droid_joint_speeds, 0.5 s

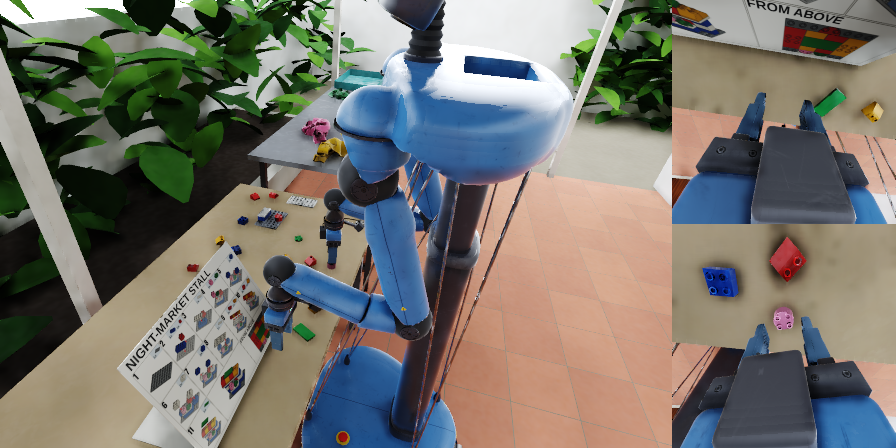R joints -9 -30 132 0 -102 -10, 248 -189 54, 0 0 -100, 33 -95 0, 48. L joints 4 -27 136 0 -109 -4, 260 230 87, 0 0 -100, 0 -100 0, 50. Torso joints 656. Base. Camera -28 857 898, 21 -81 -55, -96 -28 5

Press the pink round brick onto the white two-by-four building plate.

[0.00, -0.01, -0.18, 0.00, 0.19, -0.02, 0.49, 0.00, 0.00, 0.00, 0.00, 0.00, 0.00, 0.47, 0.000, 0.000, 0.000, 0.000]
